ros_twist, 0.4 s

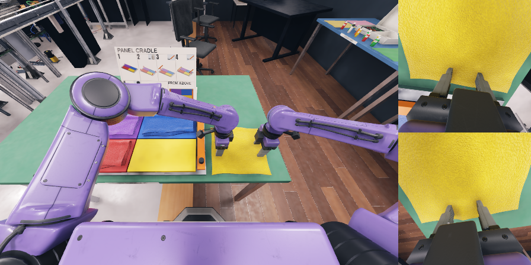R 423 -278 16, 0 0 -100, 100 -1 0, 55. L 425 -89 16, 0 0 -100, -100 1 0, 56. Base. Head 0 54. Camera 122 0 560, 58 0 -81, 0 -100 0

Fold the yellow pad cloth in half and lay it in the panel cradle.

right_twist: {linear: {x: 0.000, y: 0.000, z: -0.005}, angular: {x: 0.00, y: 0.00, z: 0.00}}
right_gripper: {position: 0.045}
left_twist: {linear: {x: -0.001, y: 0.000, z: -0.006}, angular: {x: 0.00, y: 0.00, z: 0.00}}
left_gripper: {position: 0.046}
cmd_vel: {linear: {x: 0.000, y: 0.000}, angular: {z: 0.000}}
head: {pan: 0.00, tilt: 0.00}
